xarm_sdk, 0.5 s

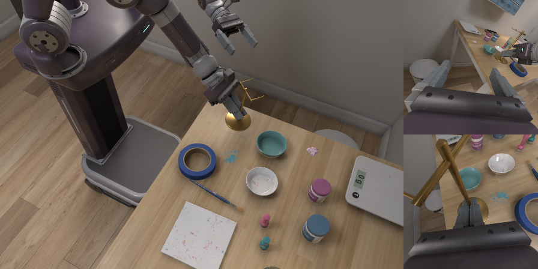R 513 -3 844, 73 -12 -68, -16 -99 -1, 7. L 408 255 867, 83 -47 -29, -43 -88 19, 94. Camera 698 -604 1610, -27 51 -82, 89 46 0
right.set_servo_cartesian([512.5, -3.5, 843.5, -179.3, -47.5, -10.0])
right.set_gripper_position(60)
left.set_servo_cartesian([407.7, 254.7, 867.5, 147.1, -69.7, 5.0])
left.set_gripper_position(850)

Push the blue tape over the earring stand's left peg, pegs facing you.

right.set_servo_cartesian([523.3, -76.8, 856.4, -179.8, -33.7, 4.9])
right.set_gripper_position(0)
left.set_servo_cartesian([422.7, 237.8, 869.3, 156.1, -65.1, -4.6])
left.set_gripper_position(476)
